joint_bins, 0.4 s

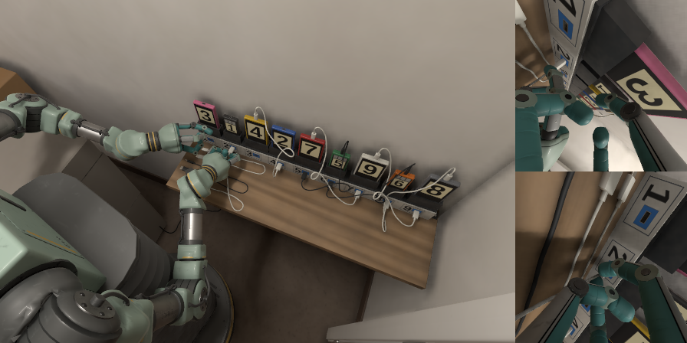R joints 12 1 -34 96 3 -62 46, 557 2 830, 80 21 -57, 56 8 82, 16, tips 0 27 99, 9 -1 139, -12 0 138. L joints 46 41 -89 106 -36 -39 7, 548 62 918, 79 -58 -20, 61 74 27, 10, tips 0 0 146, 16 -10 108, -17 -10 109. Torso joints 449. Base. Camera 197 -426 1705, 36 31 -88, 58 -81 -5

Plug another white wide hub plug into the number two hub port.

128 128 128 129 128 128 128 61 128 129 129 135 136 132 122 132 131 128 128 128 129 128 128 128 18 128 128 128 128 128 128 128 128 128 128 128 128 128
